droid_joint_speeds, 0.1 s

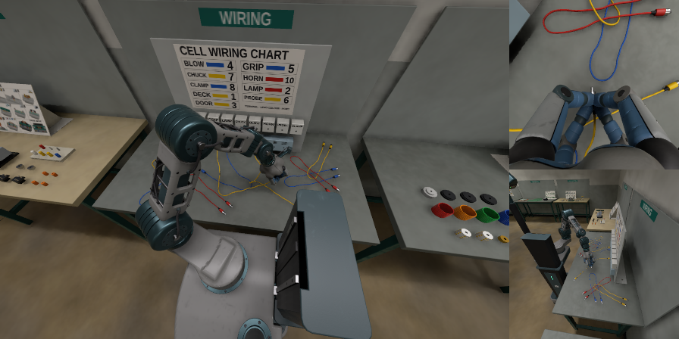R joints 21 107 26 111 7 19 149, -105 -405 78, -33 -24 -91, 14 95 -29, 4, tips 0 -10 154, 8 0 153, 0 13 156, -16 0 156. Torso joints 591. Base. Head -83 52. Camera -51 88 737, 7 -62 -78, -99 -12 0

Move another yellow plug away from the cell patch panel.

[-0.11, 0.42, -0.24, 0.50, 0.05, -0.22, 0.21, 1.00, 0.000, 0.000, 0.000, 0.000, 0.000, 0.000, 0.000, 0.000, 0.000, 0.000, 0.000, 0.000, 0.000, 0.000, 0.000, 0.00, 0.00, 0.00]
